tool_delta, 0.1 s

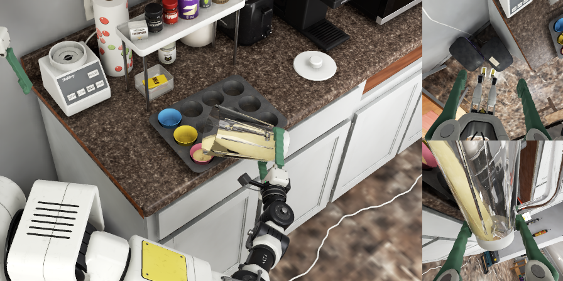R 206 1356 1142, 0 0 100, 32 -95 0, 101. L -469 1068 1071, 0 100 0, 99 0 -10, 124. Camera 1447, 2 76 65, 100 -3 0

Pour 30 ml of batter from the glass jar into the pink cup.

R499497500500499509490 L499499500
